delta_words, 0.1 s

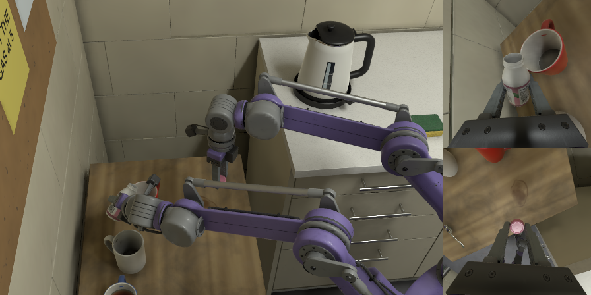R 22 1040 856, 0 100 0, 45 0 89, 33. L -248 1107 819, -42 69 60, 80 59 -12, 42. Camera 1201, 2 73 68, 100 -3 0

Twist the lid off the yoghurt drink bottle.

R right 0 close 6 L right 3 up 4 away 3 tipnear 5 tipleft 5 close 6
